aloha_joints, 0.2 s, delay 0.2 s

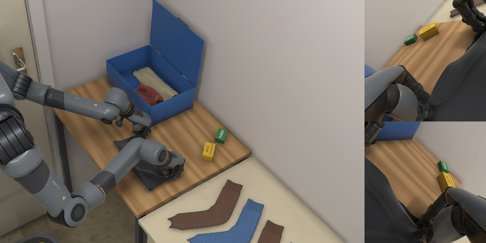R joints 14 19 -25 85 13 -56 17, 600 -183 823, -4 -2 -100, 98 20 -4, 0, tips 15 37 124, 24 50 125, 6 51 126, -13 48 121. L joints 26 15 -46 77 12 -54 32, 599 27 821, -5 1 -100, -94 34 5, 0, tips 16 -39 124, 24 -51 125, 6 -49 125, -13 -48 121. Torso joints 762. Base. Camera -67 -1134 2242, 42 57 -70, 84 -54 7
[0.459, 0.263, -0.795, 1.342, 0.217, -0.946, 0.556, 0.00, 0.016, -0.039, 0.124, 0.024, -0.051, 0.125, 0.006, -0.049, 0.125, -0.013, -0.048, 0.121, 0.240, 0.326, -0.431, 1.482, 0.225, -0.981, 0.292, 0.00, 0.015, 0.037, 0.124, 0.024, 0.050, 0.125, 0.006, 0.051, 0.126, -0.013, 0.048, 0.121, 0.762, 0.000, 0.000, 0.000]

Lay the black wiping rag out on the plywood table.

[0.411, 0.270, -0.789, 1.356, 0.117, -0.833, 0.597, 0.37, 0.017, -0.019, 0.123, 0.026, -0.073, 0.125, 0.006, -0.071, 0.124, -0.015, -0.070, 0.121, 0.192, 0.319, -0.423, 1.502, 0.161, -0.859, 0.308, 0.37, 0.017, 0.020, 0.124, 0.026, 0.073, 0.125, 0.006, 0.070, 0.125, -0.015, 0.069, 0.121, 0.762, 0.000, 0.000, 0.000]
